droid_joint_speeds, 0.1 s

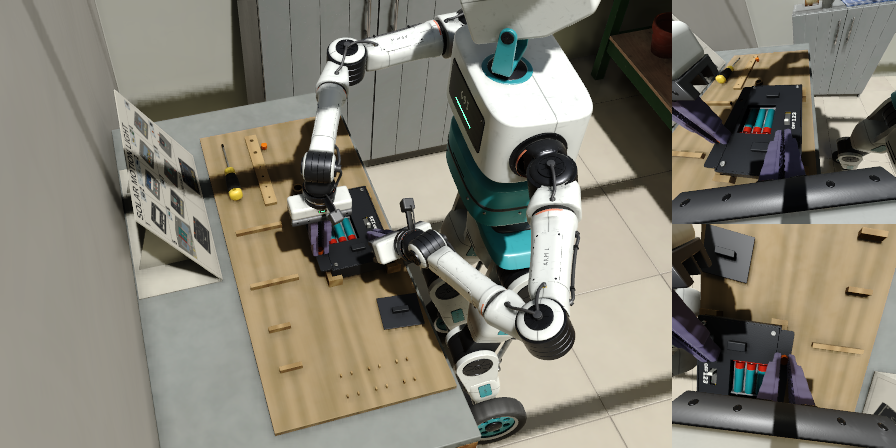R joints 90 -5 -96 66 -88 85 -22, 471 83 930, 0 0 -100, 100 7 0, 13. L joints 74 70 -101 136 -105 28 -11, 344 75 933, 21 -73 -66, -96 -27 -1, 4. Torso joints 394. Base. Camera 665 1165 2312, -13 -63 -76, -98 20 0

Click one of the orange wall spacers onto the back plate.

[0.00, 0.00, 0.00, -0.01, 0.00, 0.00, -0.01, 0.82, 0.00, 0.00, 0.00, -0.01, 0.01, 0.00, -0.01, 0.95, 0.001, 0.000, 0.000, 0.00]
